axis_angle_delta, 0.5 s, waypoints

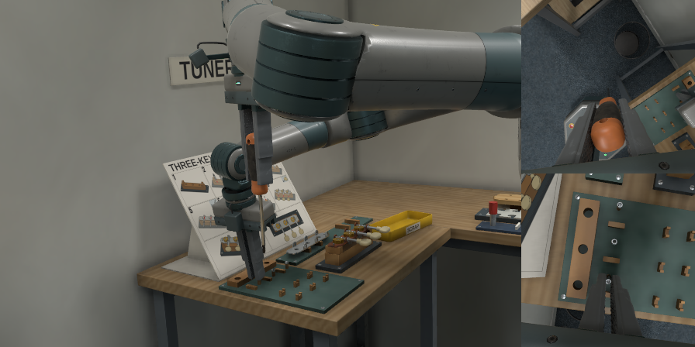R 639 140 38, -3 -20 -98, -99 14 0, 8. L 502 351 299, -1 -1 -100, 80 -59 0, 33. Base. Camera 66 1153 475, 47 -86 -19, -88 -46 -6

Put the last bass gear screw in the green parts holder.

right position: 0.0 0.1 -0.3; rotation: 0.46 -0.76 -0.46 0.1; gripper: 0.0
left position: 0.0 -0.1 0.1; gripper: 2.3
base: 0.0 0.0 0.0
